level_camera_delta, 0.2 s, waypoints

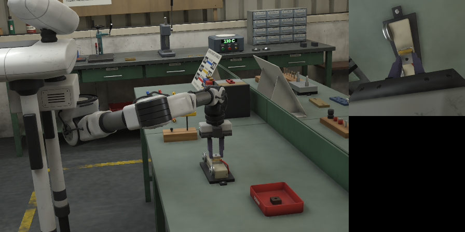R 119 603 1628, 0 100 0, 99 0 13, 28. Base. Camera 675, -1 27 96, 100 5 0

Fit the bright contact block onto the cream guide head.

R500500500500500500515 B500500500
